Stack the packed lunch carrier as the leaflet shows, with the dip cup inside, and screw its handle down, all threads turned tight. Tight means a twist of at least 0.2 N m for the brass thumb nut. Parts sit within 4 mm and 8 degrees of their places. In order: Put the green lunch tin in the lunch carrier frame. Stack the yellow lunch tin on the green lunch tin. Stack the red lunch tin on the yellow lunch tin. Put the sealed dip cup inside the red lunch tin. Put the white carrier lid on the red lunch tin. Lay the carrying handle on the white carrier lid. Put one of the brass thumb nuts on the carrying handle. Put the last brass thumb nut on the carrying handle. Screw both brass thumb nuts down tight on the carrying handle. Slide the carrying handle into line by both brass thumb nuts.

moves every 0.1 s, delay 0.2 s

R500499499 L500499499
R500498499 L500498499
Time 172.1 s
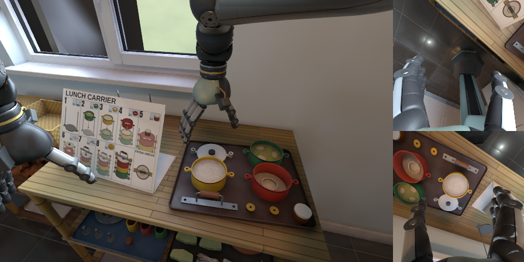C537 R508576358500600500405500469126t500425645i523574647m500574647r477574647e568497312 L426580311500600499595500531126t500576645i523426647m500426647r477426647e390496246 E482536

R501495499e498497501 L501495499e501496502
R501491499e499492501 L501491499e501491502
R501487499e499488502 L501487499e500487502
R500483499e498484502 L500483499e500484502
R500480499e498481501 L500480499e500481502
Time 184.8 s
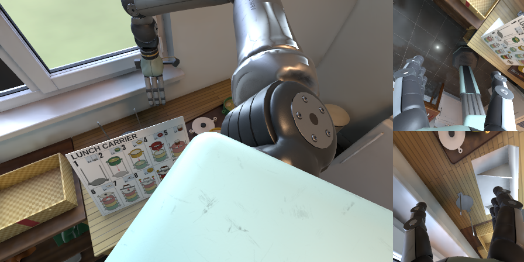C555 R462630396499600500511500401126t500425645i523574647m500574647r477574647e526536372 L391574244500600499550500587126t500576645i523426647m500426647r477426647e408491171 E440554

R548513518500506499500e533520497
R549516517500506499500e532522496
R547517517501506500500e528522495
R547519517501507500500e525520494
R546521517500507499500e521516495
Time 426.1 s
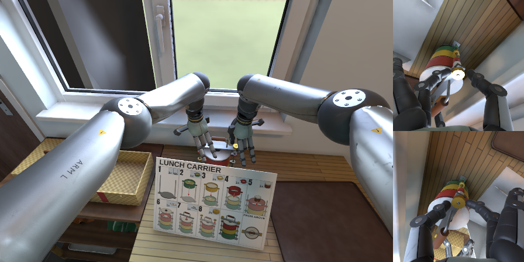C542 R540646393493599509540511409027t500476644i523598633m500522646r477598633e567553317 L502648397509599510459495591028t500524645i523399630m500478647r477397629e465560322 E504541

Rt500504499i500503497m500494498 Lm500501500
Rt500515495i500500499m500478491r500501499 L499499496500501500500t500488496i500501501m500517493r500502501
R500500498501501500500t500526489i500497502m500465481r500498501 Lt500477491i500503503m500531484r500504504
Rt500529486i500495504m500462477r500496503 Lt500470485i500506505m500540475r500506505
R500499498500501500500t500529486i500496503m500461477r500495504 Li500506505m500539476r500506505
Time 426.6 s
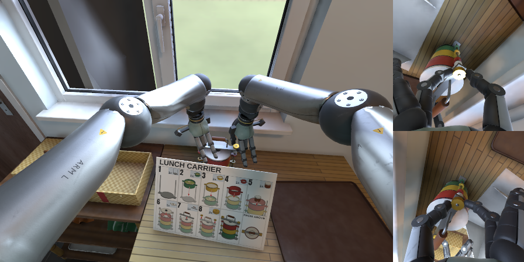C542 R541647393493599509541511410021t500478645i523597634m500517646r477598634e568553317 L502648397509599510458495591021t500522645i523398629m500483646r477399631e464559323 E504541

Ri500497502r500497502 L499499496t500471485i500506505r500506505
Ri500498501r500498501 Lt500471486i500506505r500506505
Ri500499500 Li500507505r500507505
R500499497500502500500r500496502 L499499496501502500500i500507504r500505503
R500499497500512501500i500503498r500495503 L499499496502512501500t500472486i500507504r500503502
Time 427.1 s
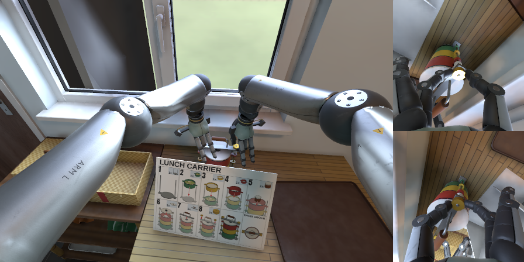C542 R541647393494599509540511409020t500480644i523587641m500517645r477590639e568553317 L502648397509599510458495591019t500521644i523406636m500483646r477407637e465559322 E504541

R500499497499521502500r500494503 L499498496502521502500i500507504r500503502
R501499497499516502500r500495503 L499498495502516502500i500507504r500504502
R503499498 Li500507504r500503502
R503499498501502500500i500503498r500496502 Li500506503r500502501
Lr500502501
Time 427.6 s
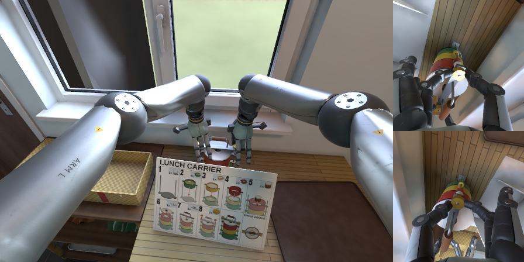C542 R540647393493599509521510403018t500480644i523586642m500516645r477584643e568554317 L502648397510599510478492597019t500521644i523416642m500484646r477413641e463558323 E504541

hold
hold
L499499497501511501500r500502501
Rm500462478r500498500 L499499497502520502500
L501499496502515502500
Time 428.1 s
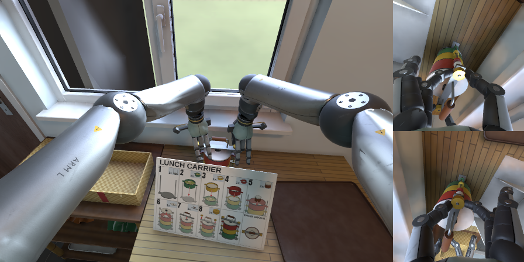C542 R540647393493599509520510403018t500480644i523586642m500516645r477580645e569554317 L502648397510599510480492598019t500521644i523422645m500484646r477417643e462557323 E504541

L501498496
Lt500472486i500501500m500536479r500501500
hold
Lr500502501
Lr500503501
Rt500521491i500502499m500470485 Lt500478491m500528486r500502501
